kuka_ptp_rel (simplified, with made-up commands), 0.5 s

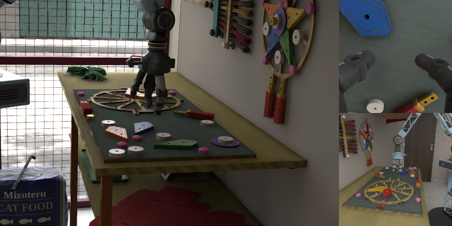R joints 39 28 17 119 -15 36 -80, 564 -237 82, -2 -1 -100, 37 93 -1, 57, tips 0 -41 176, 30 125 157, 0 39 178, -30 125 157. Torso joints 468. Base. Camera -670 -1577 517, 68 69 -25, 72 -69 5

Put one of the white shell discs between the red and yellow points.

PTP_REL {A1 6.68, A2 -0.29, A3 -5.12, A4 -0.21, A5 5.02, A6 -0.89, A7 5.02}
GRIP(57.2)
